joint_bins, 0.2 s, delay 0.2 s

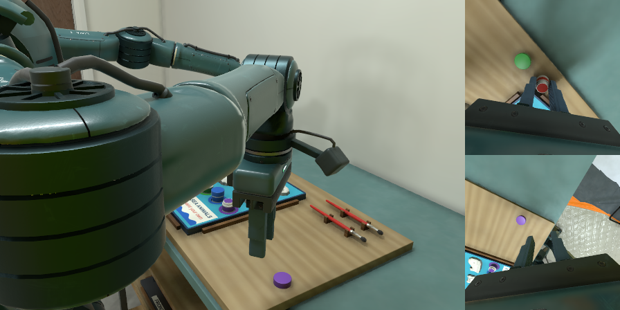R joints 104 87 -106 127 -90 88 91, 329 -359 135, 0 0 -100, -77 -64 0, 33. L joints 86 7 -110 33 105 -76 61, 631 139 41, 0 0 -100, 58 -82 0, 25. Torso joints 392. Base. Camera 71 -711 431, 48 80 -38, 86 -51 1

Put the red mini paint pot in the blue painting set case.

128 128 128 128 128 128 128 76 134 133 130 138 127 124 133 39 128 128 128 128
